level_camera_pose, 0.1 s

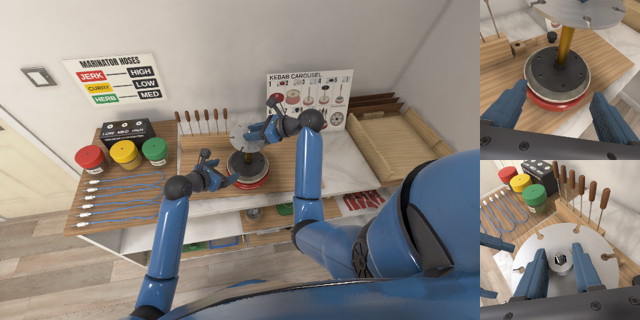R 35 553 521, -74 57 35, 42 -1 91, 34. L -51 634 417, 52 56 65, 78 0 -63, 85. Base. Camera 1709, 0 81 59, 100 0 0
R509638380426557535542499591034 L487658354552556565578500437085 B500500500

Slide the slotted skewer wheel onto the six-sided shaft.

R509638380426557535542499591043
